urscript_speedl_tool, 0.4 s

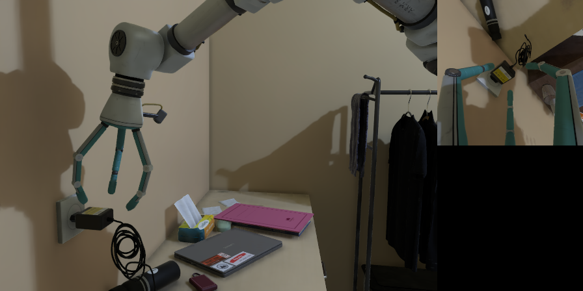R -213 193 713, -21 98 3, 16 7 -98, 83, tips 0 -48 199, 42 24 199, -41 24 199. Base. Camera 509, 0 13 99, 100 0 0

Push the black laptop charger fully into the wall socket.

speedl(in_tool([0.076, 0.029, -0.090, 0.00, 0.00, 0.00]), a=5)
rq_move(134)
set_thumb([0.000, 0.000, 0.000])
set_index([0.000, 0.000, 0.000])
set_middle([0.000, 0.000, 0.000])
set_base([0.000, 0.000, 0.000])
